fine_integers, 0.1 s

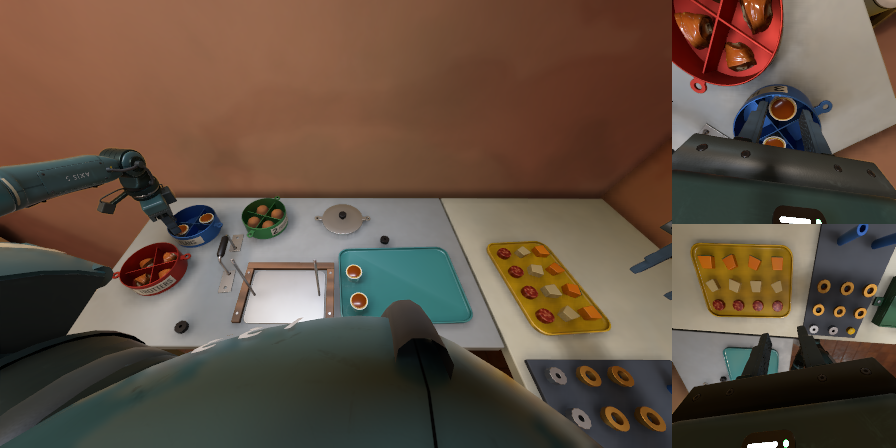R 406 -432 236, 0 0 -100, -84 -55 0, 37. L 394 597 67, 0 1 -100, 59 81 0, 45. Base. Head 16 49. Camera 105 21 563, 64 18 -75, 27 -96 0
40566,-43177,23627,-27591,14966,-25,3704,39444,59724,6663,-9730,-29838,-77,4508,0,0,0,2709,8513

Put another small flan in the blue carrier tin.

40572,-43161,23613,-27591,14965,-24,3704,39130,57449,9424,-9653,-29863,-83,4890,-1,7,1,2701,8512
